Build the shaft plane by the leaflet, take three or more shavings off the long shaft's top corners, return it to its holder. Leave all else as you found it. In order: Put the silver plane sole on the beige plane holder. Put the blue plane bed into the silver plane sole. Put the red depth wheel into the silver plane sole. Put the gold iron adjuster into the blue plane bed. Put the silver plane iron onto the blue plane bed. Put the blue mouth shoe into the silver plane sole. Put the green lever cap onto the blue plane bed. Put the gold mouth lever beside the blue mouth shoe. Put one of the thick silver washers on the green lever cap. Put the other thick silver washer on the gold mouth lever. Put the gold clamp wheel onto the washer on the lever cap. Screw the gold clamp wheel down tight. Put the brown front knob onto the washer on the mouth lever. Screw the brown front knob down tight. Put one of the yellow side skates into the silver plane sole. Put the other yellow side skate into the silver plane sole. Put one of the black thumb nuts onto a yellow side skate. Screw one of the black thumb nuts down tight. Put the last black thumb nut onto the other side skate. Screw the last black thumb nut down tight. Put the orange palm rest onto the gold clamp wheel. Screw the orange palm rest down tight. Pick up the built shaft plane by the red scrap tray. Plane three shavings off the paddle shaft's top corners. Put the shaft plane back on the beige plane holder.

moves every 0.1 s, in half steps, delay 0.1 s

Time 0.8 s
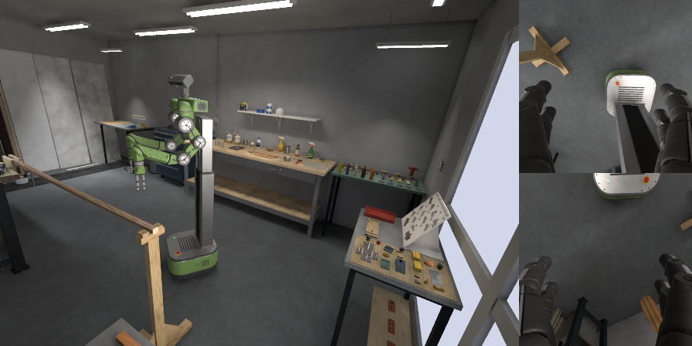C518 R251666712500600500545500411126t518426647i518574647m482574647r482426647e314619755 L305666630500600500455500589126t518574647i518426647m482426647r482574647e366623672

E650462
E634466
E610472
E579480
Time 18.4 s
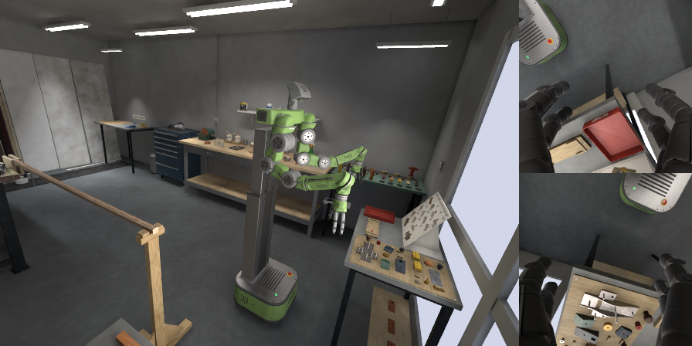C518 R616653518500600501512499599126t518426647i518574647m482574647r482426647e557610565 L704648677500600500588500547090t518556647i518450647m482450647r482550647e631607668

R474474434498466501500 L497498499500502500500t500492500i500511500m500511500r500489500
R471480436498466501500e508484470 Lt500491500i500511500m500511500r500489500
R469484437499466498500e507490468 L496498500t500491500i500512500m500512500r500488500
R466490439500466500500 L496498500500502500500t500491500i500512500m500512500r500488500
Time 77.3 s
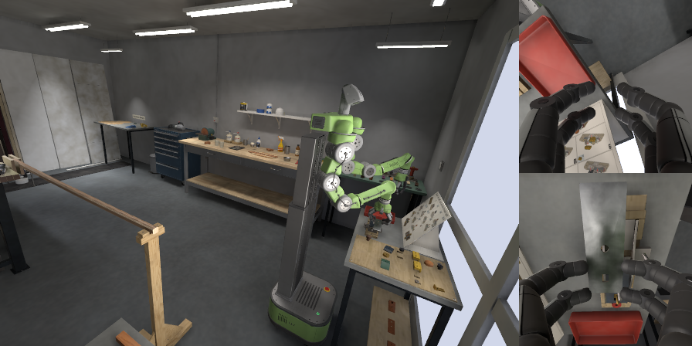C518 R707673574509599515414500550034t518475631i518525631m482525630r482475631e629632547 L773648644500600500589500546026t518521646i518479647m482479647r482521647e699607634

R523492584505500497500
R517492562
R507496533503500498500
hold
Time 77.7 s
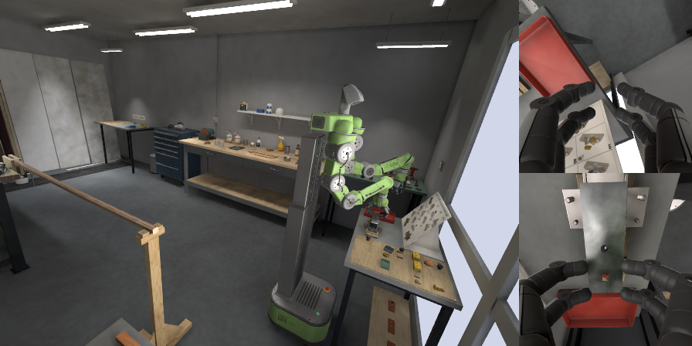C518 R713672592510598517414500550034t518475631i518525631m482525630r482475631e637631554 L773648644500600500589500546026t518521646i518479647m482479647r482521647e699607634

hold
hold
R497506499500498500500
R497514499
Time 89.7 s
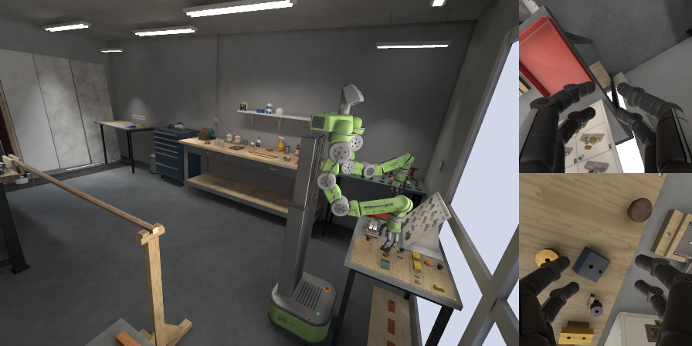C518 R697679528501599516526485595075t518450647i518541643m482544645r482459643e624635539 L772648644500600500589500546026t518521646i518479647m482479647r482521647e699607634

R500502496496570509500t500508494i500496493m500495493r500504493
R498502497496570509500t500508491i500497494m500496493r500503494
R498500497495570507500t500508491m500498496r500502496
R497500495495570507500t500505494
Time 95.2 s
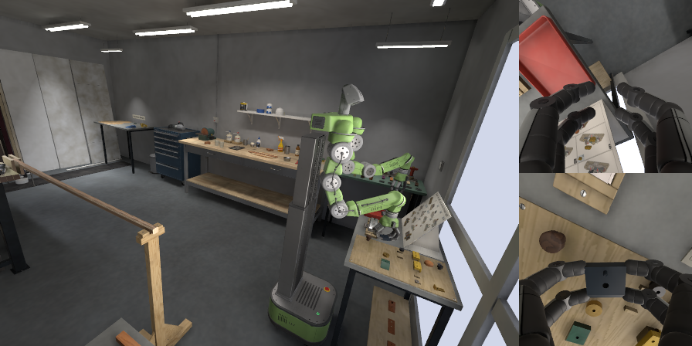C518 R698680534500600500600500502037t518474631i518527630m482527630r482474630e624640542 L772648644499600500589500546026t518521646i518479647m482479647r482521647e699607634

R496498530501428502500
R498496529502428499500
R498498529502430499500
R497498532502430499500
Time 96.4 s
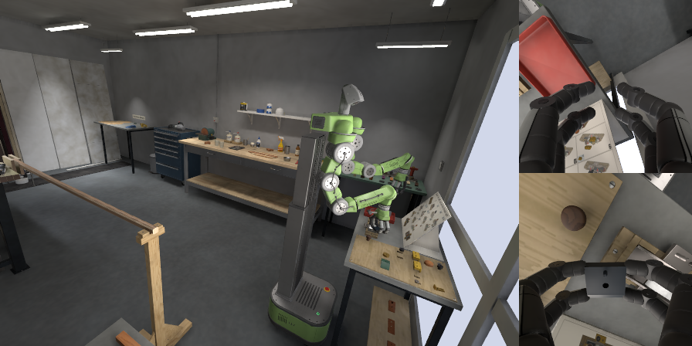C518 R697680555500600500489500599037t518474631i518527630m482527630r482474630e623636545 L772648644499600500589500546026t518521646i518479647m482479647r482521647e699607634

R496498530502428499500
R496496530500428500500
R496498530500430500500
R499498526502438499500
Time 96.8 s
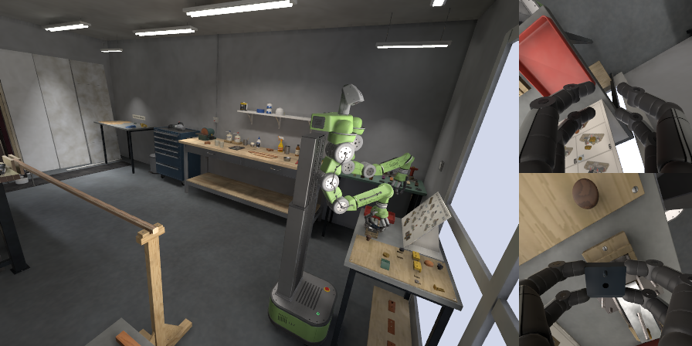C518 R697680562500600500439500579037t518474631i518527630m482527630r482474630e624635546 L772648644499600500589500546026t518521646i518479647m482479647r482521647e699607634

R498498520500450500500
R497496511500468500500
hold
Rt500515492m500480491
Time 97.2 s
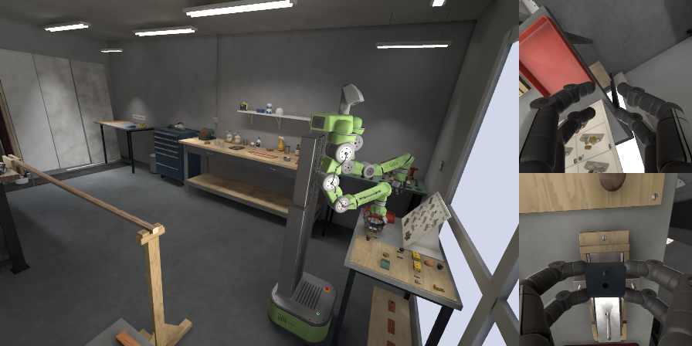C518 R697680566500600500414500551037t518474631i518527630m482527630r482474630e625634547 L772648644500600500589500546026t518521646i518479647m482479647r482521647e699607634

hold
R498498501
R498502501499498498500
R498508501497498499500
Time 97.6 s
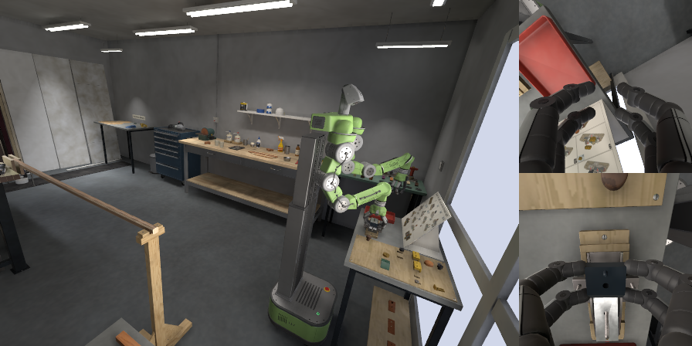C518 R698680566500600500413500550037t518474631i518527630m482527630r482474630e625634547 L772648644500600500589500546026t518521646i518479647m482479647r482521647e699607634

R498512501e500492500 Le502502499
R497514499
R497514499
R497514499
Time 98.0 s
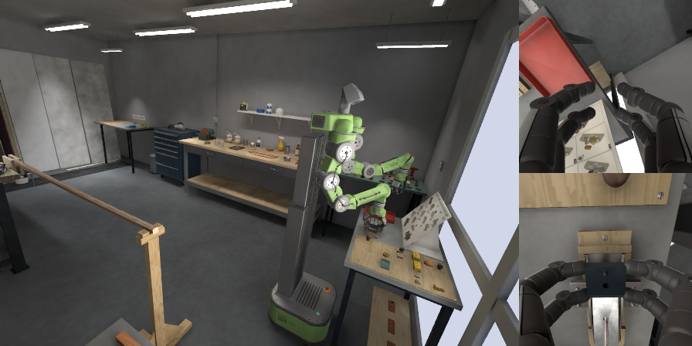C518 R698683566500600499413500549037t518474631i518527630m482527630r482474630e624633547 L772648644499600500589501546026t518521646i518479647m482479647r482521647e699607634

R497516499
R497520499
R497518499
hold
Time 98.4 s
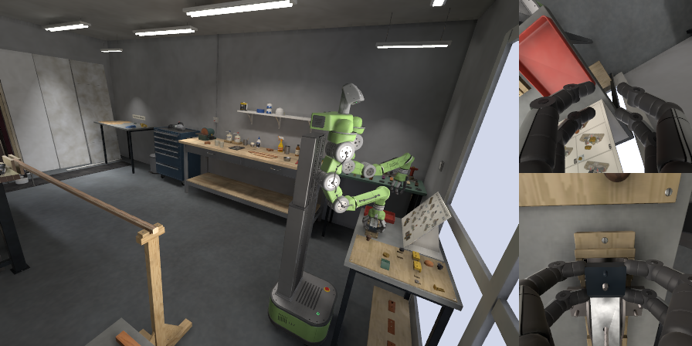C518 R698687567500600499413500550037t518474631i518527630m482527630r482474630e624634547 L772648644500600500589500546026t518521646i518479647m482479647r482521647e699607634

hold
R496504498t500511494i500484493m500485494r500515494
Rt500504499i500494499m500494499r500506499
Rt500499500i500500501m500500501r500500501
R495502499498500501500t500499500i500501500m500501500r500499500
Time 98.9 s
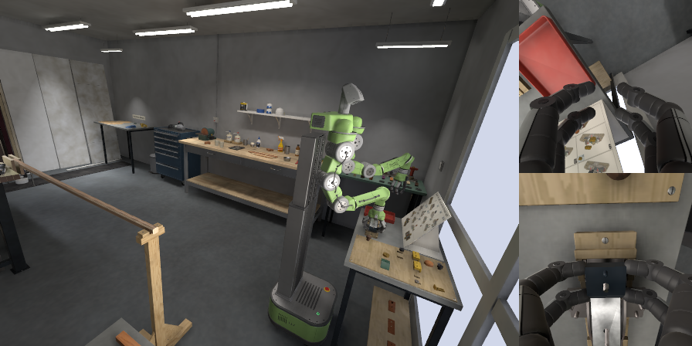C518 R698687566500600499413501549038t518473631i518527630m482527629r482474630e624634547 L772648644500600500589500546026t518521646i518479647m482479647r482521647e699607634

Rt500498499i500501499m500501500r500499500
R496504500t500498499i500502499m500502500r500498500
Rt500495502i500504502m500505504r500495503
Ri500504502m500506504r500494503
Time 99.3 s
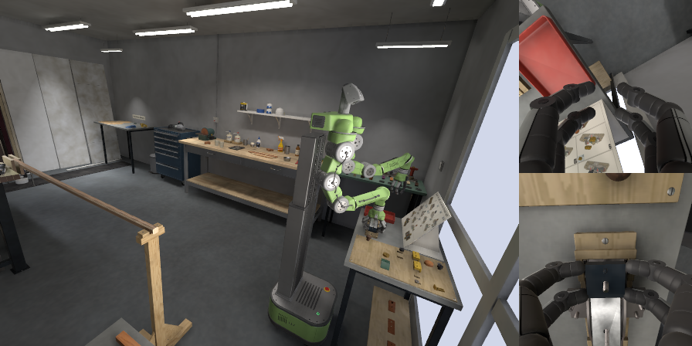C518 R698687566500600499413501550043t518471630i518529630m482529629r482472629e624634547 L772648644500600500589500546026t518521646i518479647m482479647r482521647e699607634

Rm500507505r500493504
Rm500508505
Rr500499500
Rm500509506r500501500
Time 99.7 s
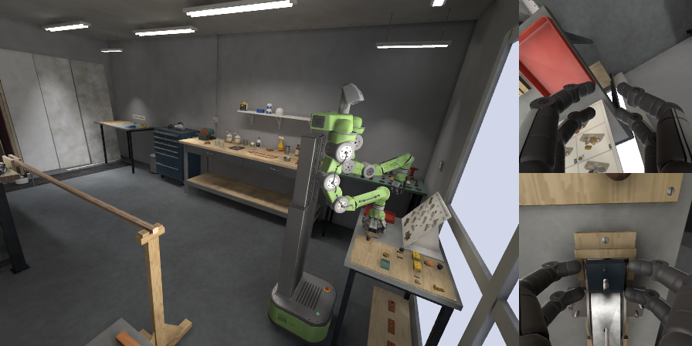C518 R698687566500600499413501550050t518467633i518533632m482530630r482465633e624634547 L772648644500600500589500546026t518521646i518479647m482479647r482521647e699607634

Rm500509505
Rm500510506r500501500
Rm500503501
Rm500498498
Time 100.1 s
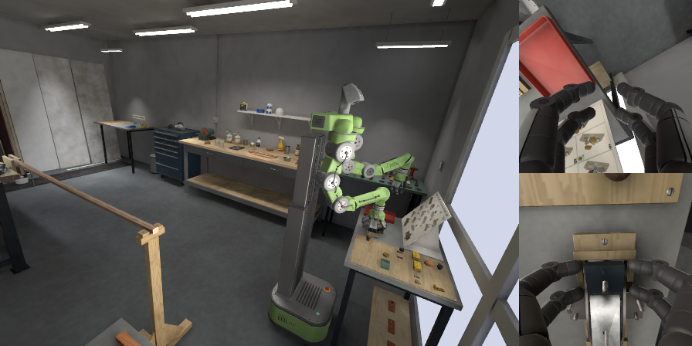C518 R698688566500600499413500549051t518466633i518533632m482537635r482466633e624635547 L772648644500600500589500546026t518521646i518479647m482479647r482521647e699607634

Rm500496497
hold
R499494498m500498499
R496470493
R494452481
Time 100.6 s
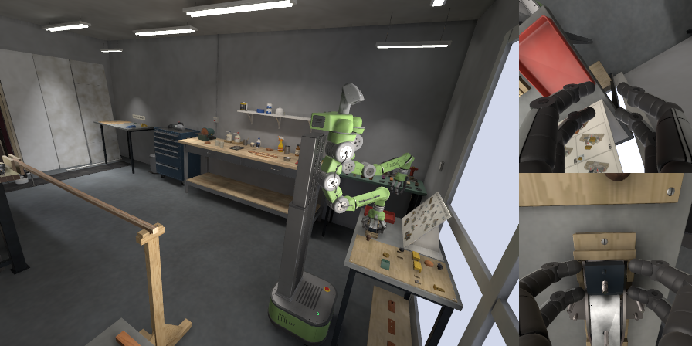C518 R698687566500600499413501549051t518466633i518533632m482534633r482466633e624634547 L772648644500600500589500546026t518521646i518479647m482479647r482521647e699607634

R485464446497500502500
R475484413493500504500
R472496399491500505500
R472500394491500505500
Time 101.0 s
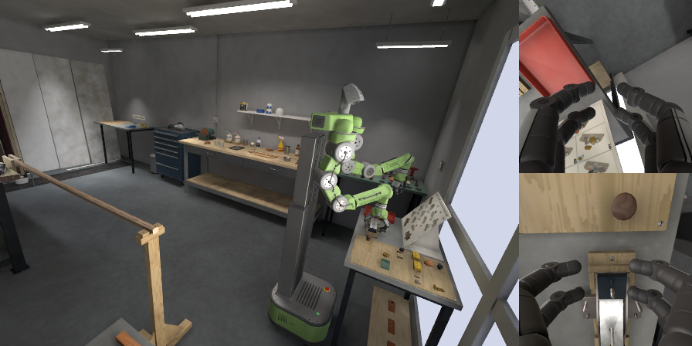C518 R695680555499600496413501549051t518466633i518533632m482534633r482466633e621632545 L772648644499600500589501546026t518521646i518479647m482479647r482521647e699607634

R473500393491500505500
R473500393491500505500
R472500394491500505500
R472500394491500505500
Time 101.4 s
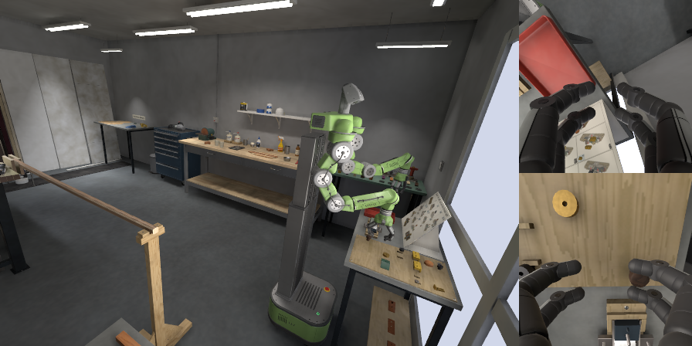C518 R689680532495600491413500549051t518466633i518533632m482534633r482466633e617631542 L772648644499600500589501546026t518521646i518479647m482479647r482521647e699607634

R472500394491500505500
R472500394491500505500
R472500394490500503500
R475504399490500503500
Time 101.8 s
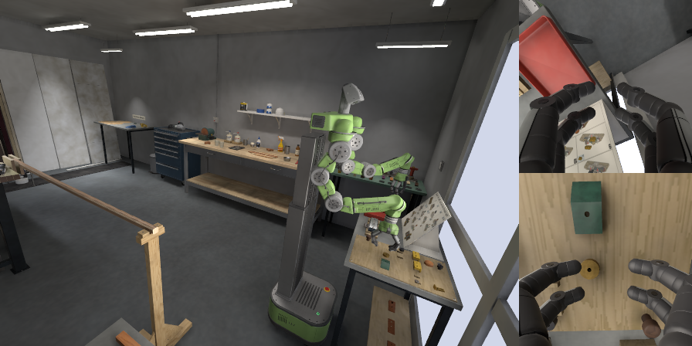C518 R684680509492599487413499550051t518466633i518533632m482534633r482466633e616630541 L772648644500600500589500546026t518521646i518479647m482479647r482521647e699607634

R482518428
R489530460497500502500
R494524485
hold
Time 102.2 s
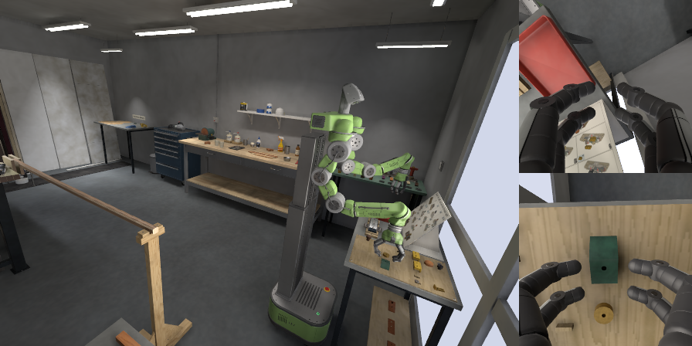C518 R680684493490598483413499550051t518466633i518533632m482534633r482466633e618631539 L772648644500600500589500546026t518521646i518479647m482479647r482521647e699607634

R498500501497500499500
hold
hold
R497514499
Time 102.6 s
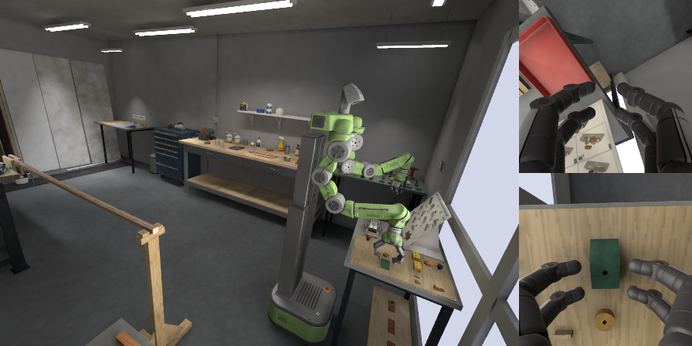C518 R680685493490598482413500550051t518466633i518533632m482534633r482466633e618632539 L772648644500600500589500546026t518521646i518479647m482479647r482521647e699607634

R497528499500502500500
R499530498
R500524500
R498512501
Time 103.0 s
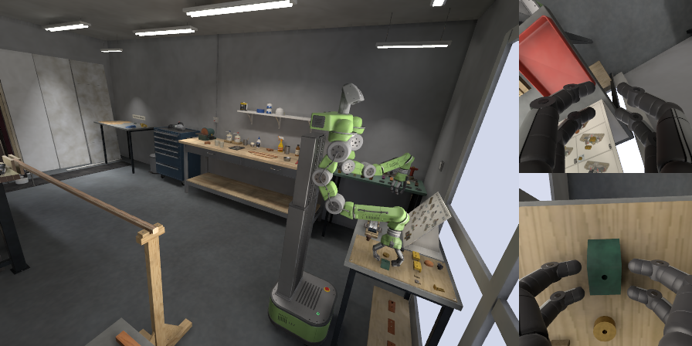C518 R680690493489598482414500550051t518466633i518533632m482534633r482466633e618633539 L772648644500600500589500546026t518521646i518479647m482479647r482521647e699607634

hold
R496506500
hold
Rt500503498i500497499m500496499r500503499
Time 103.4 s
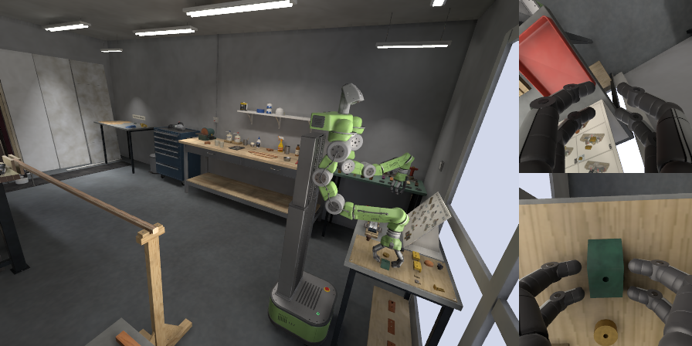C518 R680691493490598482414500550051t518466633i518533632m482534632r482466632e618633539 L772648644500600500589500546026t518521646i518479647m482479647r482521647e699607634

Rt500508498i500492499m500491499r500509499
Rt500512498i500488499m500487499r500512499
Rm500493500
Rt500503500i500499499m500499500r500505500
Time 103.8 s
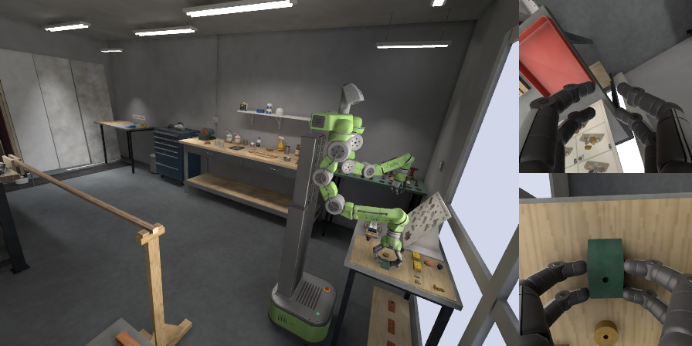C518 R680691493490598482414500550035t518475631i518526632m482526631r482474631e618633539 L772648644500600500589500546026t518521646i518479647m482479647r482521647e699607634

Rt500504498i500494497m500495498r500504498
Rt500509495i500486493m500487494r500512494
Rt500514493i500478489m500479490r500519490
R497500502t500514493i500477488m500478490r500520490
R497492502i500478489
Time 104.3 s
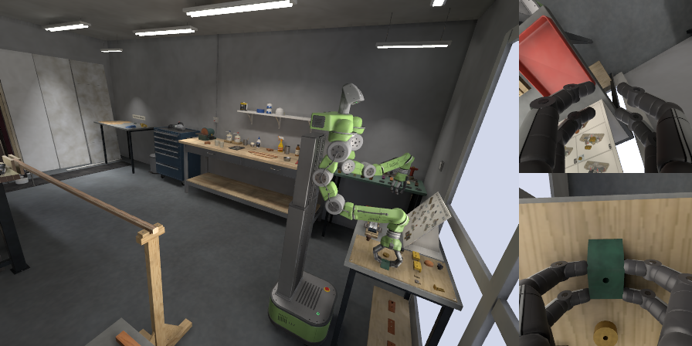C518 R680691493490598482414500550033t518476630i518525631m482525630r482476630e618633539 L772648644500600500589500546026t518521646i518479647m482479647r482521647e699607634

R497480499m500480491
R500458500
R501444509
R512448541503500498500
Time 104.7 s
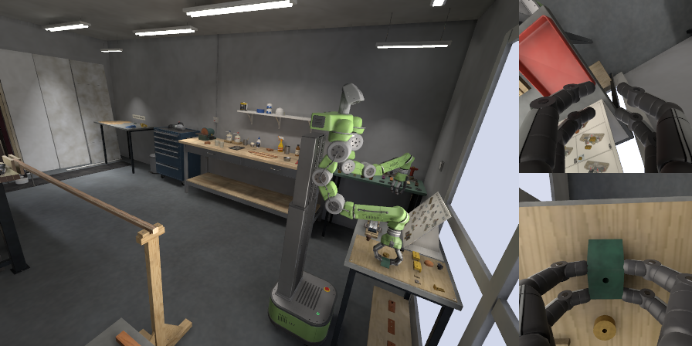C518 R680687493489598482414500550033t518476631i518525630m482525630r482476630e618632539 L772648644500600500589500546026t518521646i518479647m482479647r482521647e699607634

R523464577505500497500
R529478594505500497500
R529488599505500497500
R530490600507500496500
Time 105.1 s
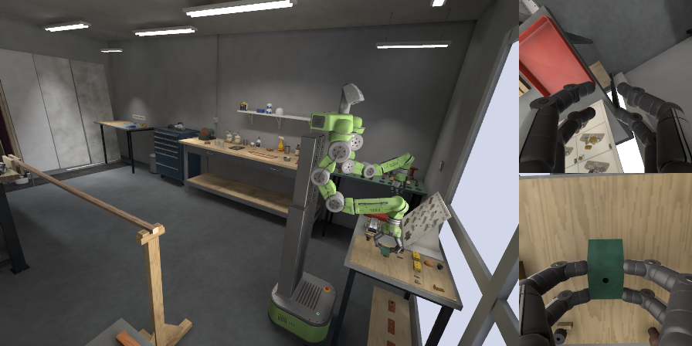C518 R684679507491598484414500550033t518476631i518525630m482525630r482476630e617630541 L772648644500600500589500546026t518521646i518479647m482479647r482521647e699607634

R530490600508500498500
R530490600508500498500
R530490600507500496500
R530490600507500496500
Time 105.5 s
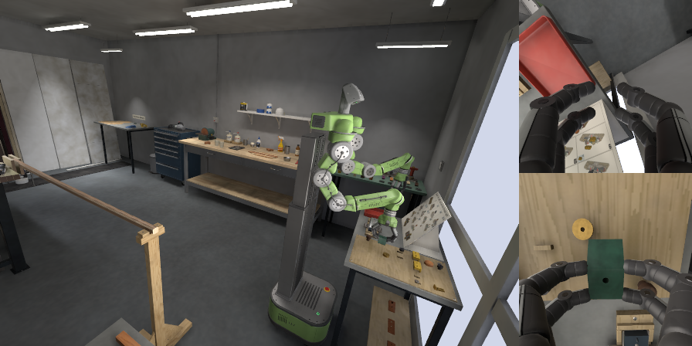C518 R691677529493599488414500550033t518476631i518525630m482525630r482476630e620630542 L772648644499600500589500546026t518521646i518479647m482479647r482521647e699607634

R530490600507500496500
R530490600507500496500
R531490602509500495500
R530490600509500495500
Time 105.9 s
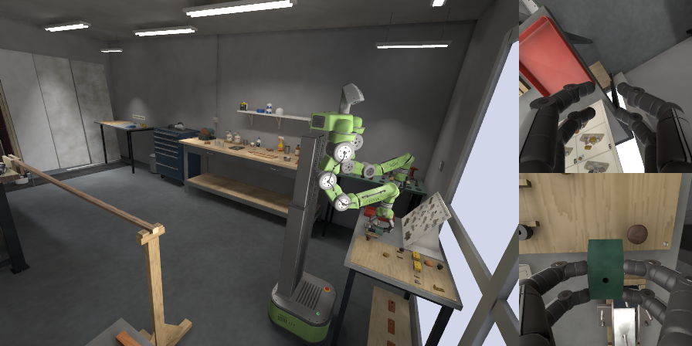C518 R698675551496600492414500550033t518476631i518525630m482525630r482476630e626630545 L772648644500600500589500546026t518521646i518479647m482479647r482521647e699607634

R529488599507500496500
R530488600507500496500
R528488597507500496500
R523490581507500496500
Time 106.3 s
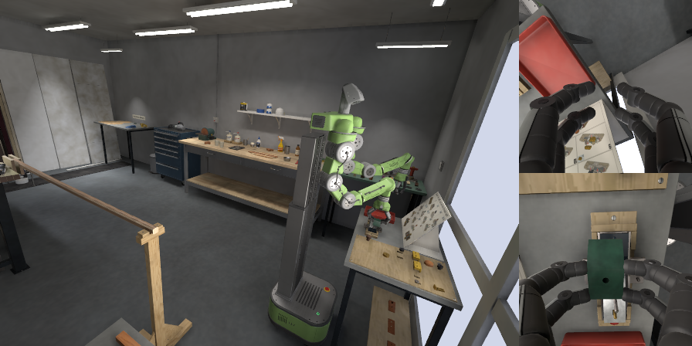C518 R705674573498600497414500550033t518476631i518525630m482525630r482476630e635629551 L773648644500600500589500546026t518521646i518479647m482479647r482521647e699607634

R518492559
R508494530503500498500t500514492r500519492
R501496509
hold
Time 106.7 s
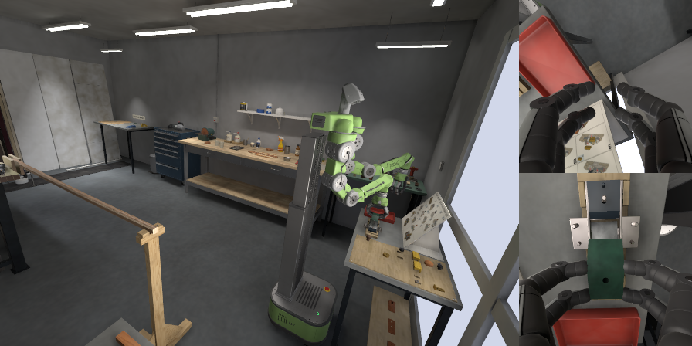C518 R709673586500600499414500550033t518476631i518525630m482525630r482476630e641628556 L773648644500600500589500546026t518521646i518479647m482479647r482521647e699607634

hold
R497506499
R497514499499500498500
R497516499
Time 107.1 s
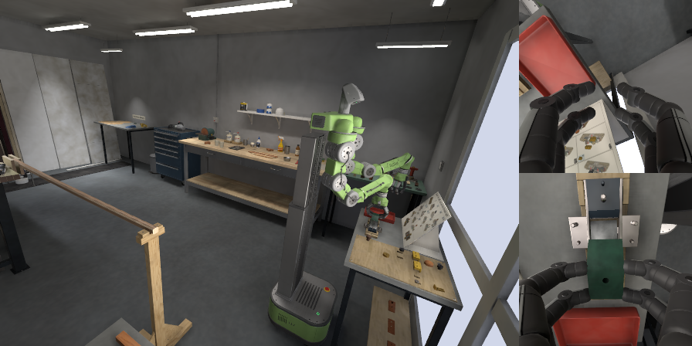C518 R709673586500600500414500550033t518476631i518525630m482525630r482476630e640628556 L772648644500600500589500546026t518521646i518479647m482479647r482521647e699607634

R497514499
R497522499
R497528499
R496530498
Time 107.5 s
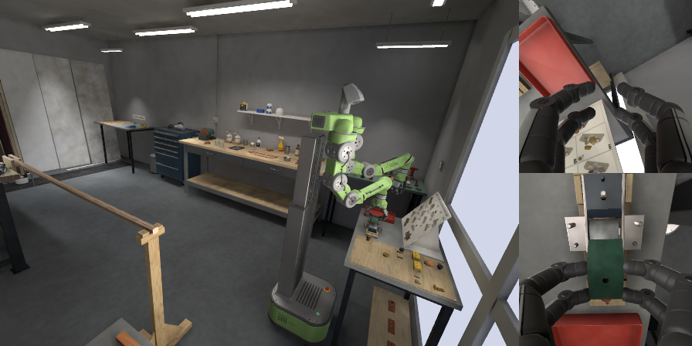C518 R710678587501600500414501550033t518476631i518525630m482525630r482476630e640630556 L773648644499600500589500546026t518521646i518479647m482479647r482521647e699607634

R497528499
R497516499
hold
hold
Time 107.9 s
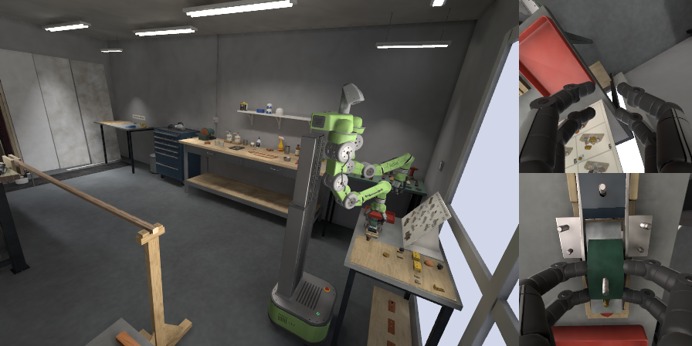C518 R709684586500600499414501550033t518476631i518525630m482525630r482476630e639632556 L773648644500600500589500546026t518521646i518479647m482479647r482521647e699607634

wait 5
Rt500508496i500489496m500489496r500510496
Rt500501500i500499500m500499500r500501500
Rt500499500i500501500m500501500r500499500
Rt500498500i500501500m500501500r500499500
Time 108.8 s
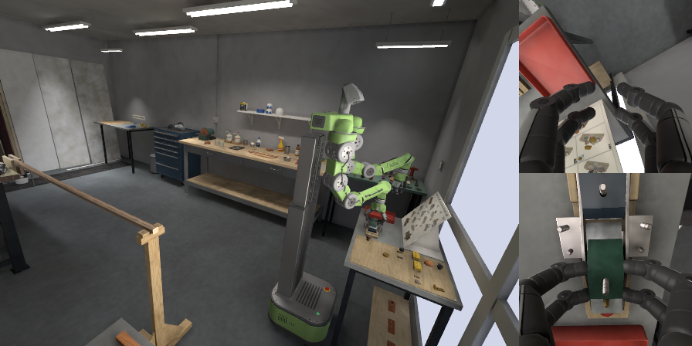C518 R709684586501600500414501550035t518475631i518526631m482526630r482475631e639632555 L773648644500600500589500546026t518521646i518479647m482479647r482521647e699607634

Rt500498499i500501499m500501499r500499499
Rt500497499i500502499m500502499r500498499
Rt500495500i500504500m500505500r500495500
Rt501496500i500504500
Rm500502501
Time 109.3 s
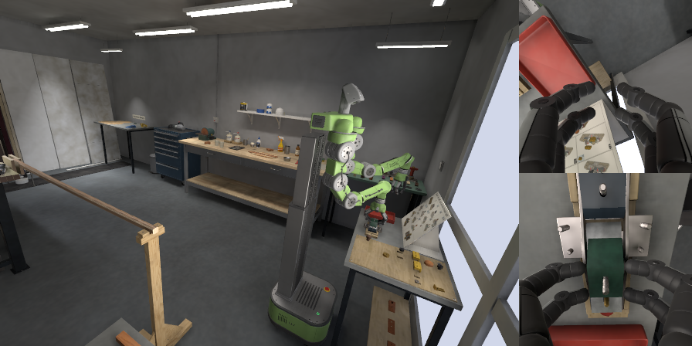C518 R709684586501600500414501550043t518470631i518529631m482530630r482471630e639632556 L772648644500600500589500546026t518521646i518479647m482479647r482521647e699607634

Ri500501500r500499500
hold
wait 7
R497484499
R497460499
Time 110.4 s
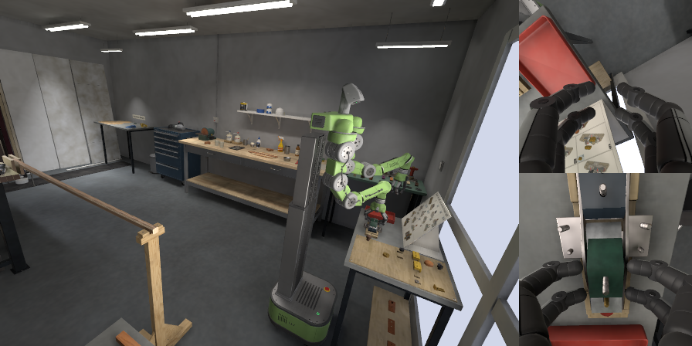C518 R709684586500600500414501550047t519469631i518531631m482531631r482469630e639632556 L772648644500600500589500546026t518521646i518479647m482479647r482521647e699607634

R499448482500504500500
R503450452500514500500
R505466424500522500500
R506488406500528500500
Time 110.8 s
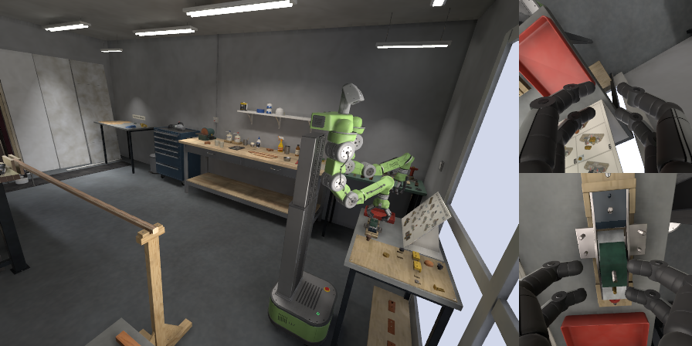C518 R710673580501600500417501556047t519469631i518531631m482531631r482469630e639629554 L772648644499600500589501546026t518521646i518479647m482479647r482521647e699607634

R507502399498530501500
R506506398498530501500
R507506399500530500500
R507506399500530500500
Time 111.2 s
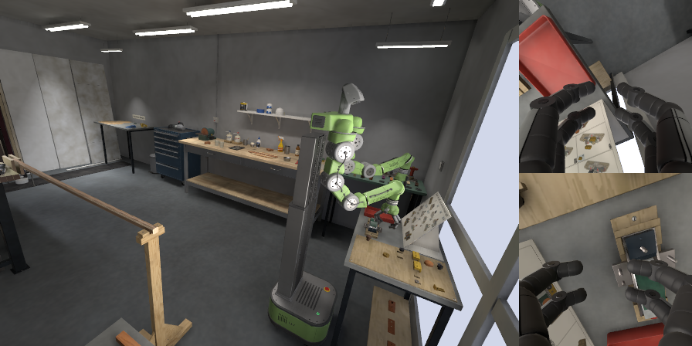C518 R712674558501600500432500573047t519469631i518531631m482531631r482469630e638630548 L772648644499600500589500546026t518521646i518479647m482479647r482521647e699607634

R507506399497530499500
R507506399497530499500
R507504399498530501500
R507504399500530500500
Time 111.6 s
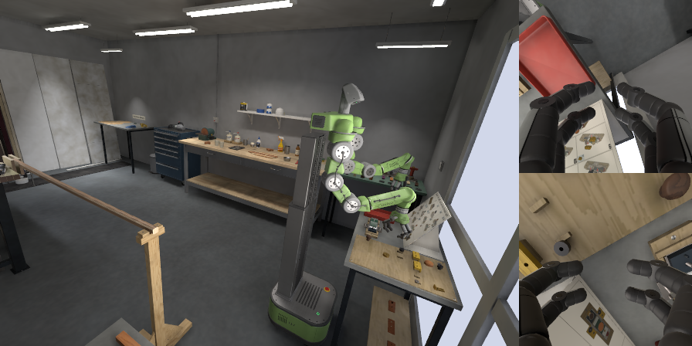C518 R714675535500600500451500587047t519469631i518531631m482531631r482469630e639631542 L772648644500600500589500546026t518521646i518479647m482479647r482521647e699607634

R507504399499530498500
R507506399497530499500
R507504399498530501500
R507504399500530500500
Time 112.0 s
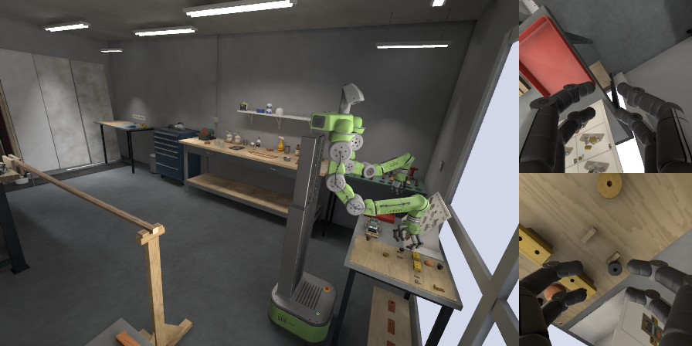C518 R716677513500600500472500596047t519469631i518531631m482531631r482469630e643630535 L772648644500600500589500546026t518521646i518479647m482479647r482521647e699607634

R507504399499530498500
R507504399497530499500
R506504398497530499500
R507504399499530498500
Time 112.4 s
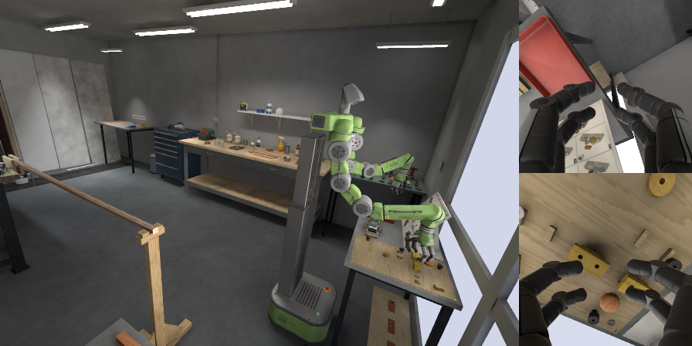C518 R719678491500600500495500600047t519469631i518531631m482531631r482469630e649627525 L772648644500600500589500546026t518521646i518479647m482479647r482521647e699607634

R508504401499530498500
R507504399500530500500
R507504399500530500500
R508504401497530499500
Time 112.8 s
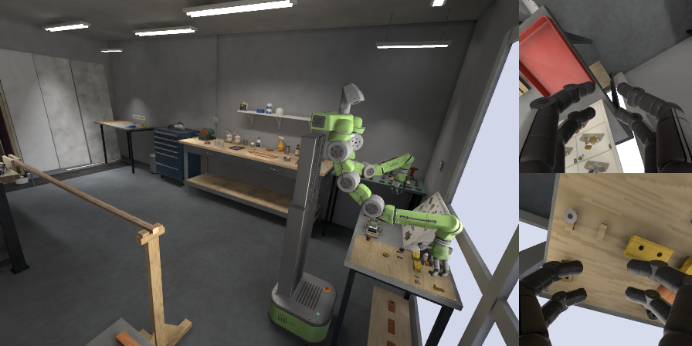C518 R721679468500600501518499598047t519469631i518531631m482531631r482469630e656620513 L772648644500600500589500546026t518521646i518479647m482479647r482521647e699607634

R505514421497524499500
R501530458499514498500
R499532487
hold
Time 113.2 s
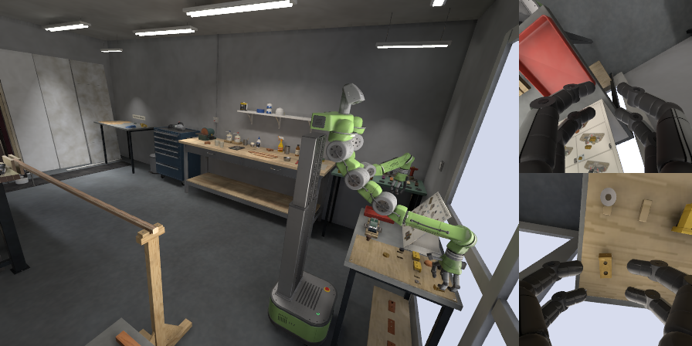C518 R722684454499600501533499595047t519469631i518531631m482531631r482469630e662610502 L772648644500600500589500546026t518521646i518479647m482479647r482521647e699607634

hold
R498498504
hold
hold
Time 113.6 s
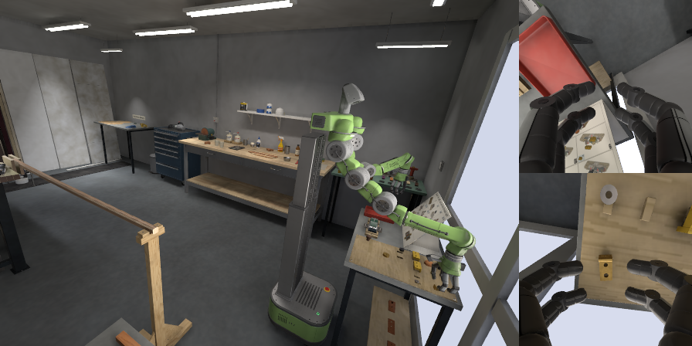C518 R722685454500600500532500595047t519469631i518531631m482531631r482469630e662610502 L772648644500600500589500546026t518521646i518479647m482479647r482521647e699607634

hold
R498500501
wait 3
Rt500505500i500495500m500495500r500505500
Rt500509500
